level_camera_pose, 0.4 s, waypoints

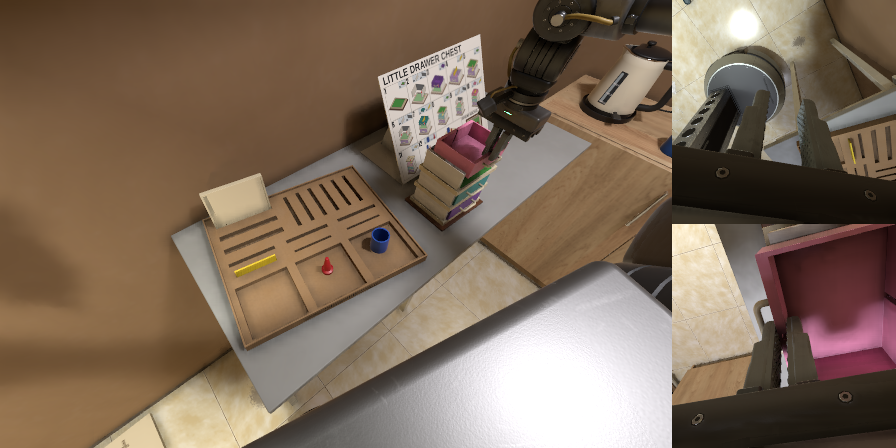R 338 428 524, -2 100 2, -61 -3 80, 7. L -495 294 80, 0 100 0, 9 0 100, 26. Base. Camera 641, 0 79 61, 100 0 0
R585607381498600502439497580007 L376573270500600500509500600026 B500500500

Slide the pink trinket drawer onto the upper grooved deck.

R585610381497600503440496580000
